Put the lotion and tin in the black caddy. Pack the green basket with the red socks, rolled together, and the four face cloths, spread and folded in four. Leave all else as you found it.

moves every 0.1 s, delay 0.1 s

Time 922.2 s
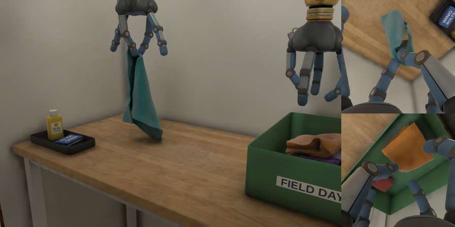C514 R591536436500600500582500443037t500488679i573500679m500544679r409500679e512458367 L473509483500600500432500427003t500511680i616500677m496488679r371500671e404463408

hold
Rt500495500i497500500m500496501r508500501
Rr509500501
Rt500495500r509500501
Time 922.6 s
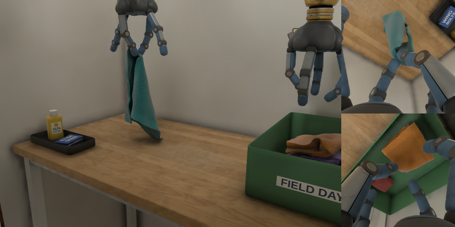C514 R591536436500600500582500443038t500485679i571500679m500543680r413500680e512458367 L473509483500600500432500427003t500511680i616500677m496488679r371500671e404463408

Rt500495500m500496501r509500501
Rt500495499m500496500r508500500
Rt500495500m500495500r506500500
Rt500495499m500494499r504500499
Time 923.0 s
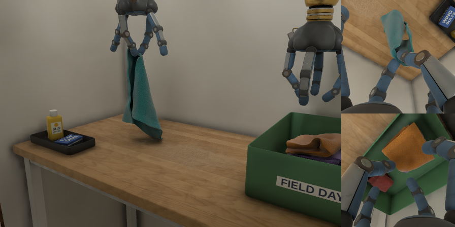C514 R591536436500600500582500443040t500479678i570500679m500538680r424500681e512458367 L473509483500600500432500427003t500511680i616500677m496488679r371500671e404463408

Rt500494500m500494499r504500499
Rt500493500m500494499
Rt500493501r503500499
hold
